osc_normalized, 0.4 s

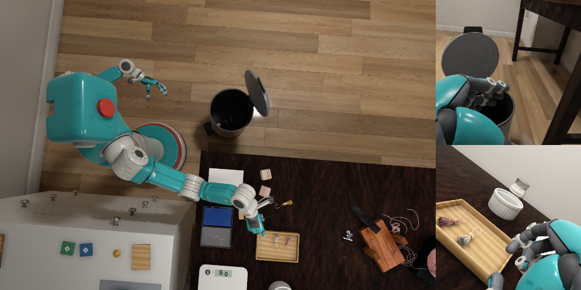R 245 -580 831, 18 -47 -87, -57 -77 30, 12, tips 11 15 72, 11 46 73, 4 29 49, -7 26 44, -14 25 40. L 254 64 642, -38 -79 -48, -89 45 -4, 63, tips 10 8 81, 14 -69 82, 3 -70 83, -8 -70 80, -19 -69 68. Camera 262 -323 1639, 5 6 -100, 76 -65 0

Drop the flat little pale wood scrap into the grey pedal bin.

[0.026, 0.000, -0.084, 0.184, 0.079, -0.001, 0.63, 0.000, 0.000, 0.000, 0.000, 0.000, 0.000, 0.000, 0.000, 0.000, 0.000, 0.000, 0.000, 0.000, 0.000, 0.000, 0.000, 0.000, 0.000, 0.000, 0.000, 0.000, -1.00, 0.000, 0.000, 0.000, 0.000, 0.000, 0.000, 0.000, 0.000, 0.000, 0.000, 0.000, 0.000, 0.000, 0.000, 0.000]
